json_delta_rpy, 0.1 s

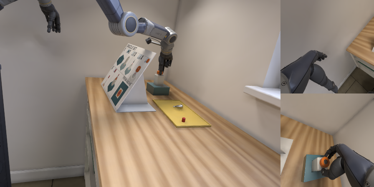R 675 -340 971, 0 0 -100, 96 28 0, 40, tips 14 19 124, 24 74 125, 6 74 125, -9 40 61, -21 39 55. L 386 199 1131, 0 0 -100, -91 -42 0, 96, tips 15 12 123, 21 -106 124, 4 -106 125, -13 -107 122, -28 -104 102. Base. Camera -421 -699 1184, 88 38 -30, 43 -90 12

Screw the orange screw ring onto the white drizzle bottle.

{"right": {"position": {"x": -0.5, "y": -0.1, "z": -0.3}, "rotation": {"roll": 0.0, "pitch": 0.0, "yaw": -9.0}, "grip": 0.44, "ring": {"ring_x": -0.4, "ring_y": 0.8, "ring_z": 2.4}}}
